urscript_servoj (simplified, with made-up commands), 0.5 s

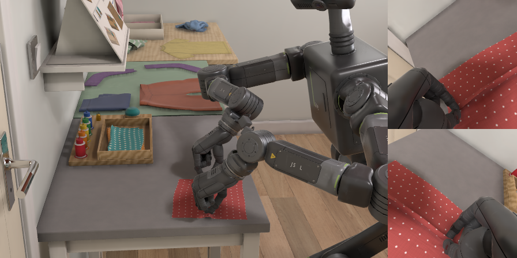R joints 90 3 -86 106 42 -97 101, 451 125 796, 0 14 -99, 100 -1 -1, 0, tips 16 40 122, 17 54 123, 7 45 63, -10 43 56, -22 41 51. L joints 47 77 -36 125 67 -61 38, 466 293 796, -3 -15 -99, -98 18 0, 0, tips 15 -43 122, 17 -52 123, 6 -44 63, -10 -43 56, -22 -42 51. Torso joints 154. Base. Camera 613 1449 1478, -9 -92 -38, -100 9 0
right: servoj([1.5765, 0.0438, -1.4962, 1.8505, 0.7328, -1.6848, 1.7680])
right: rq_move(255)
right: set_thumb([0.016, 0.040, 0.122])
right: set_index([0.017, 0.054, 0.123])
right: set_middle([0.007, 0.045, 0.063])
right: set_ring([-0.010, 0.043, 0.056])
right: set_little([-0.022, 0.041, 0.051])
left: servoj([0.8281, 1.3372, -0.6340, 2.1758, 1.1614, -1.0636, 0.6592])
left: rq_move(255)
left: set_thumb([0.015, -0.043, 0.122])
left: set_index([0.017, -0.052, 0.123])
left: set_middle([0.006, -0.044, 0.063])
left: set_ring([-0.010, -0.043, 0.056])
left: set_little([-0.022, -0.042, 0.051])
set_torso([0.154])
set_base([0.000, 0.000, 0.0000])

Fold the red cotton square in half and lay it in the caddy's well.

right: servoj([1.6046, 0.0412, -1.4772, 1.8563, 0.7656, -1.7002, 1.7665])
right: set_thumb([0.016, 0.047, 0.120])
right: set_index([0.018, 0.048, 0.121])
right: set_middle([0.007, 0.044, 0.063])
right: set_little([-0.021, 0.041, 0.051])
left: servoj([0.8575, 1.3394, -0.6168, 2.1802, 1.1967, -1.0995, 0.6525])
left: set_thumb([0.015, -0.041, 0.125])
left: set_index([0.017, -0.053, 0.126])
left: set_middle([0.006, -0.043, 0.075])
left: set_ring([-0.010, -0.040, 0.066])
left: set_little([-0.021, -0.039, 0.060])
set_torso([0.155])
set_base([0.000, 0.000, -0.0001])
